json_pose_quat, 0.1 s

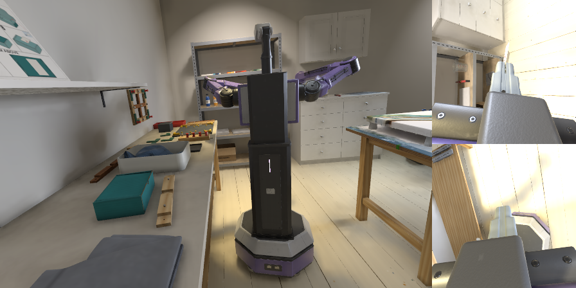R 483 -160 176, 30 35 -89, 16 -93 -32, 0. L 600 29 195, 65 -54 -53, -62 4 -79, 0. Base. Camera -1348 -16 363, 94 24 -25, 23 -97 -9
{"right": {"position": [0.483, -0.160, 0.176], "rotation": [0.174, -0.970, -0.051, -0.165], "gripper": 0.000}, "left": {"position": [0.600, 0.029, 0.195], "rotation": [0.120, -0.511, 0.711, -0.467], "gripper": 0.000}, "base": [0.000, 0.000, 0.000]}

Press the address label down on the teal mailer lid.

{"base": [-0.004, 0.000, 0.008]}
